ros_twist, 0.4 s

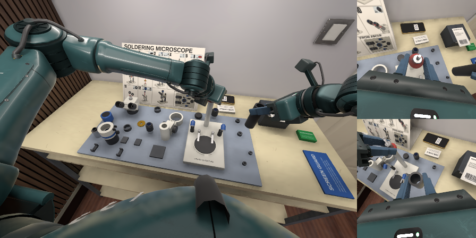R 467 -179 1054, 55 43 -72, 61 -79 0, 31. L 529 -37 1037, 64 -31 -71, -43 -90 0, 36. Base. Head 10 46. Camera 109 14 1342, 68 12 -72, 17 -99 0

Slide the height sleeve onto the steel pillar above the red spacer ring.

right_twist: {linear: {x: 0.000, y: 0.000, z: 0.000}, angular: {x: 0.00, y: 0.00, z: 0.00}}
right_gripper: {position: 0.000}
left_twist: {linear: {x: 0.000, y: 0.000, z: -0.026}, angular: {x: 0.00, y: 0.00, z: 0.00}}
left_gripper: {position: 0.000}
cmd_vel: {linear: {x: 0.000, y: 0.000}, angular: {z: 0.000}}
head: {pan: 0.00, tilt: 0.00}
